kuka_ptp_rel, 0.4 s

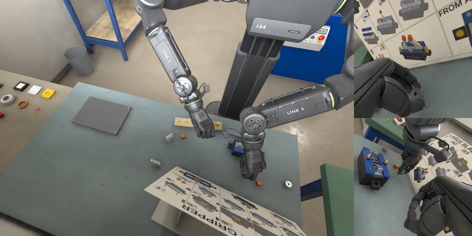R joints 98 52 -132 105 41 -7 50, 525 -159 79, 13 18 -97, 69 69 22, 0, tips 15 34 90, 17 43 91, 6 36 58, -9 35 51, -18 34 47. L joints 83 1 -114 66 53 -73 109, 605 -5 41, 1 0 -100, -88 -48 -1, 15, tips 13 -25 104, 20 -52 105, 5 -52 105, -9 -35 47, -18 -35 43. Torso joints 782. Base. Camera 855 -162 677, -52 -17 -84, -30 95 -1

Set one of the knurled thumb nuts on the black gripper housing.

R: PTP_REL {A1 -0.45, A2 0.01, A3 0.27, A4 -0.21, A5 -0.17, A6 0.04, A7 -0.05}
L: PTP_REL {A1 7.37, A2 2.64, A3 -4.46, A4 16.01, A5 3.79, A6 -3.98, A7 10.72}
L: GRIP(0.0)
SET_torso({t1 1.6})
